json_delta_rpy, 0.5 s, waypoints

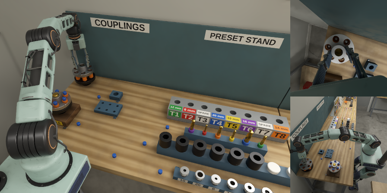R 680 254 142, 6 4 -100, 52 -85 0, 53. Base. Camera -225 -414 797, 72 21 -66, 28 -96 -1

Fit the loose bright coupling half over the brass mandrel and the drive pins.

{"arm": {"position": {"x": -0.7, "y": -0.4, "z": -6.8}, "rotation": {"roll": 0.1, "pitch": -0.1, "yaw": 0.0}, "grip": 0.31}, "base": {"forward": -0.2, "left": -0.2, "turn_left": 0.0}}
